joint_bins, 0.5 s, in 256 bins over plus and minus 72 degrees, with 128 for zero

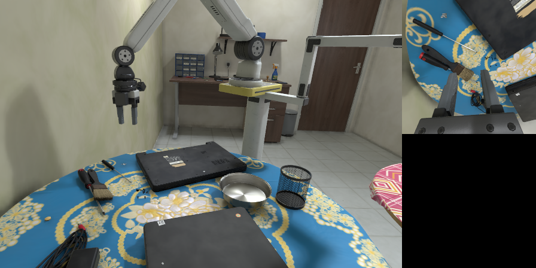R joints 13 45 95 5 40 -55, 589 -103 189, 2 5 -100, -61 79 3, 32. Camera 924 524 401, -69 -64 -34, -69 72 4

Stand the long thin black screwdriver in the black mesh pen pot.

128 150 110 74 125 102 120
